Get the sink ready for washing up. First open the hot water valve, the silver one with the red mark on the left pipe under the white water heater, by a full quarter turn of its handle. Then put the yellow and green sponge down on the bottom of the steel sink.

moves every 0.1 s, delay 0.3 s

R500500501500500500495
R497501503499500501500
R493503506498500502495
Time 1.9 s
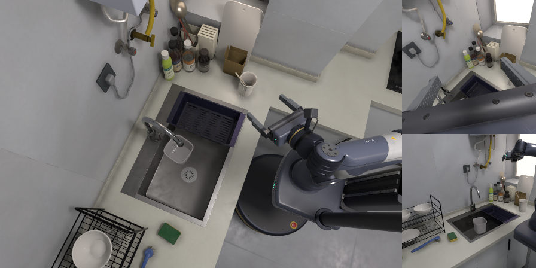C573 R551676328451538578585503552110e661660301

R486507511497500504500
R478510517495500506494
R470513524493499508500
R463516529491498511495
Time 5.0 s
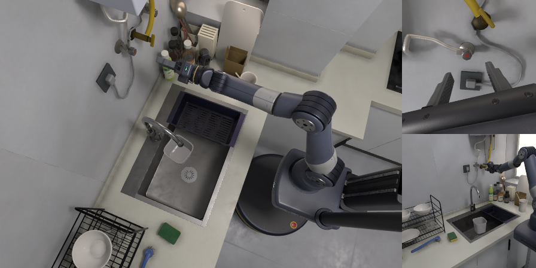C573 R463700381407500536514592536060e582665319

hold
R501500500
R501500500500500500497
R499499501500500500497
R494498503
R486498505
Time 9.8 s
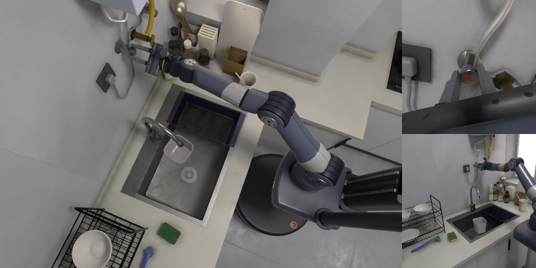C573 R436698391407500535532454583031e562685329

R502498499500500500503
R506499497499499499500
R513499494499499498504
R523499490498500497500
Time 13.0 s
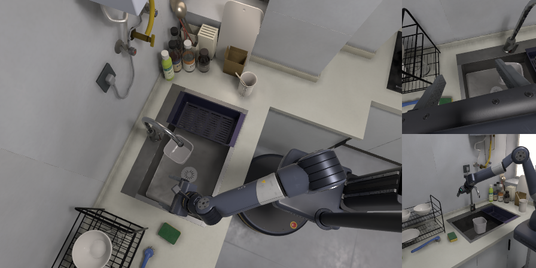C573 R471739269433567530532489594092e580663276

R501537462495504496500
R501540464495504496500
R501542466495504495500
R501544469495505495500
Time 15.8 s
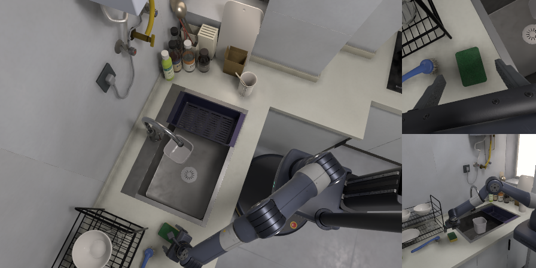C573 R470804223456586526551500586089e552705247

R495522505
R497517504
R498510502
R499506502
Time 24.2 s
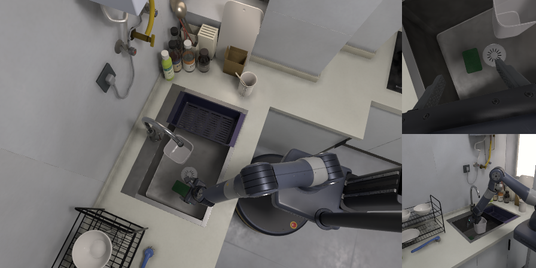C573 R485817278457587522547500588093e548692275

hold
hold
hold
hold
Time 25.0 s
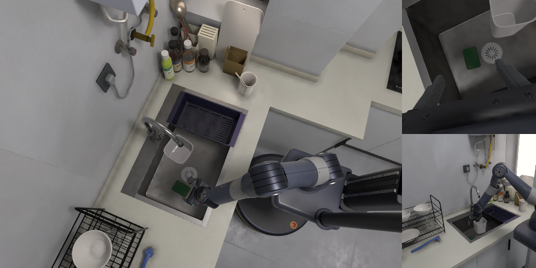C573 R488811276457588522547500588093e552686274

hold
hold
hold
hold
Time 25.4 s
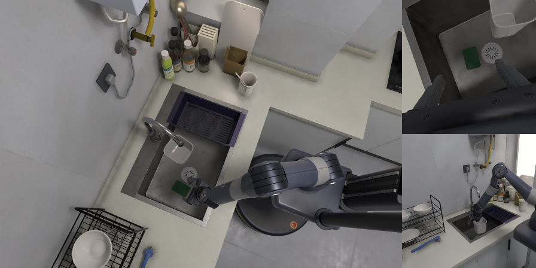C573 R488811276457588522547500588093e552686274

done
